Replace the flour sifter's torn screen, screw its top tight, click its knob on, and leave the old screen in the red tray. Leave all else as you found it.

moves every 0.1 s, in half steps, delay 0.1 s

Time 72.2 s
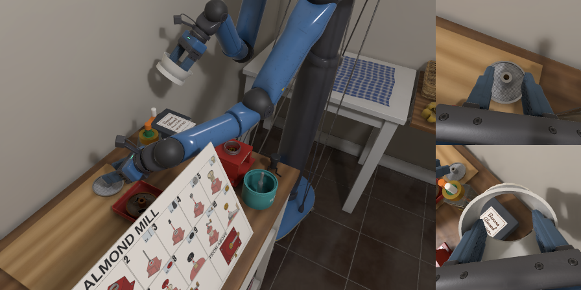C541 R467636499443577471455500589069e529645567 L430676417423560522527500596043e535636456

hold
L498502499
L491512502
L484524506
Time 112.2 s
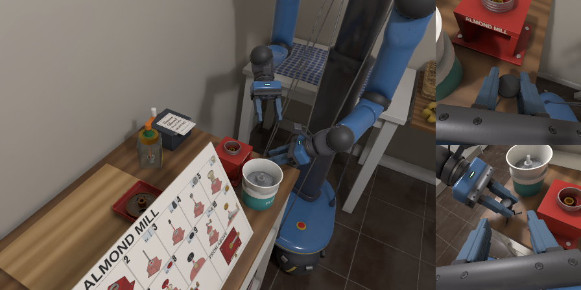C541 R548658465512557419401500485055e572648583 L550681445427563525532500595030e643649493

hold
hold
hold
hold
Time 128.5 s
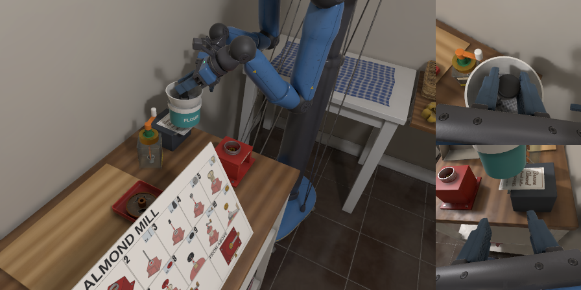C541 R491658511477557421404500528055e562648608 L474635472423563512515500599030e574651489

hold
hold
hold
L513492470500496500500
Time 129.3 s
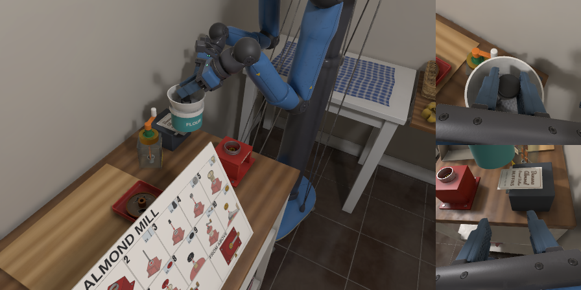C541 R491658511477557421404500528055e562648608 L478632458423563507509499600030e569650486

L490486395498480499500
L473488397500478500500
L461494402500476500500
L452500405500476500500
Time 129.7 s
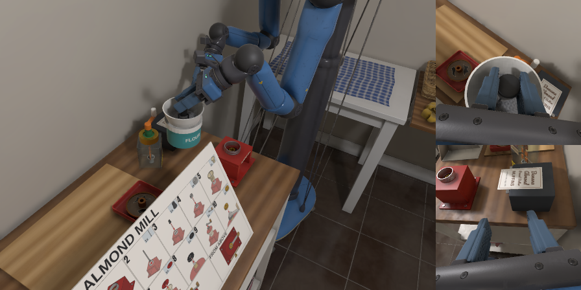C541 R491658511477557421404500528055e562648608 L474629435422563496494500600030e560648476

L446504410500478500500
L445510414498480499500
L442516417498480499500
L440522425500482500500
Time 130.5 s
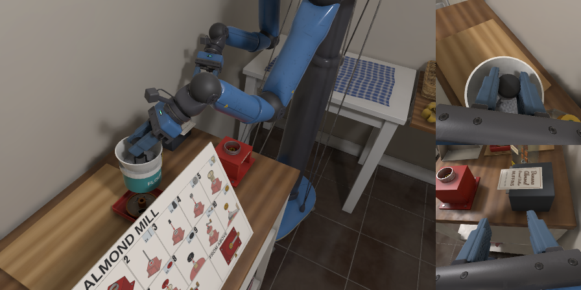C541 R491658511477557421404500528055e562648608 L448639398426563475468500595030e542639460

L436530432498488499500
L438530433498488499500
L439530435500488500500
L443534438500488500500
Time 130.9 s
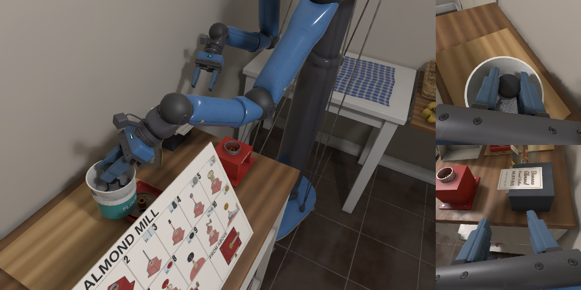C541 R491658511477557421404500528055e562648608 L434646382429563468459500591030e532630451

L449538446500490500500
L467546470500494500500
L486550492
L498542501
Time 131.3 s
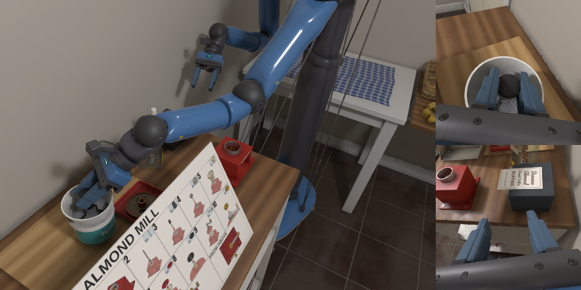C541 R491658511477557421404500528055e562648608 L425656372431563464453500588030e526623446

L501528504500500500530
L501514504
hold
hold
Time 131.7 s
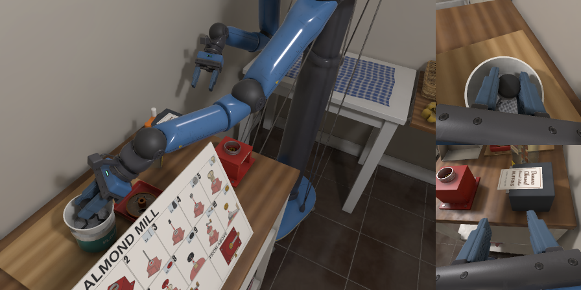C541 R491658511477557421404500528055e562648608 L425661372431563464453500588043e525623446

hold
hold
hold
hold
hold
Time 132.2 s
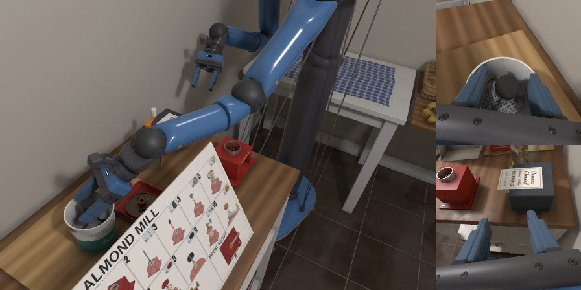C541 R491658511477557421404500528055e562648608 L425662372431563464453500588060e525623446

hold
hold
L498498501
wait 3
L511476505
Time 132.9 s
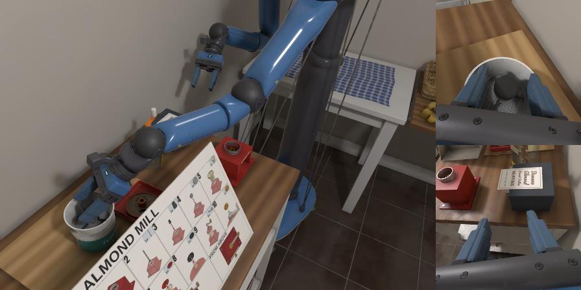C541 R491658511477557421404500528055e562648608 L425662373431563464453500588060e525623447

L521450512
L534438526
L546438542498504499500
L557456564499508502500
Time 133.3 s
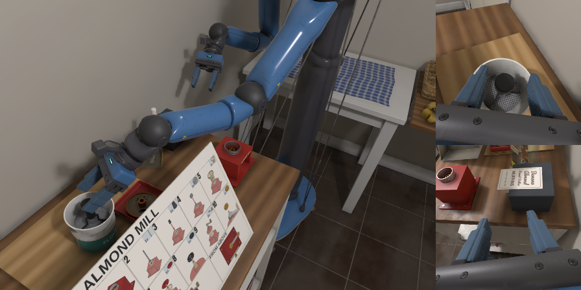C541 R491658511477557421404500528055e562648608 L431651377431563464454500589060e531630451

L563474578499510502500
L566482583499512502500
L562486582499512502500
L548490565500508500500
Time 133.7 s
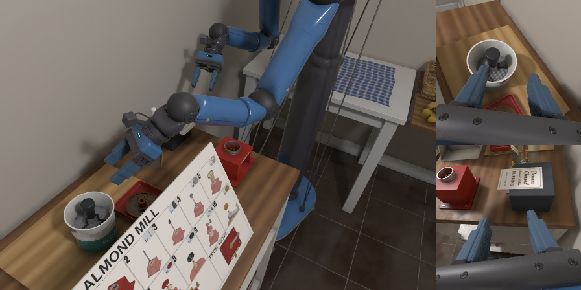C541 R491658511477557421404500528055e562648608 L445645394428562469461500592060e544641462

L531494544500506500500
L514498523
hold
hold
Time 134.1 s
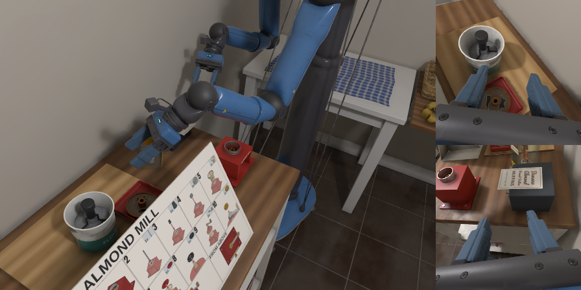C541 R491658511477557421404500528055e562648608 L451644402427562471464500593060e548643466

hold
hold
hold
hold
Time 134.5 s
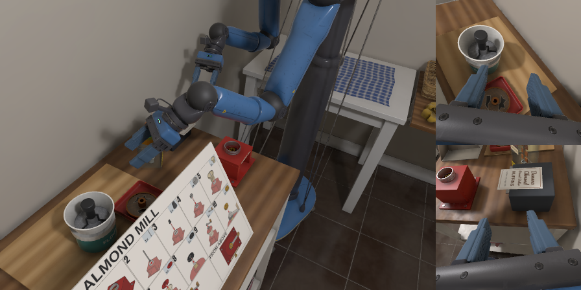C541 R491658511477557421404500528055e562648608 L451644402427562471464500593060e547643466

hold
hold
hold
L502500501
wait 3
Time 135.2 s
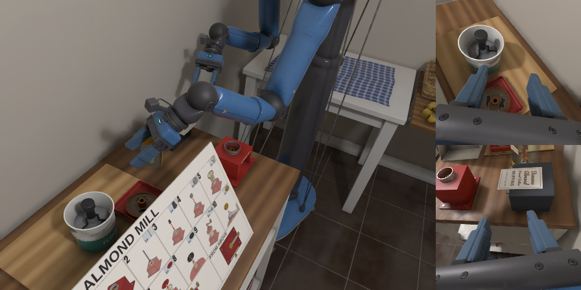C541 R491658511477557421404500528055e562648608 L451644402427562471464500593060e548643466

hold
hold
hold
hold
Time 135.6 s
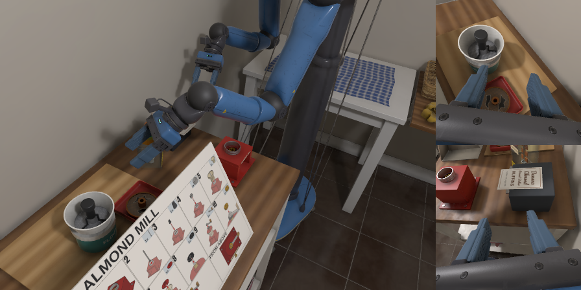C541 R491658511477557421404500528055e562648608 L451644402427562471464500593060e548643466

done
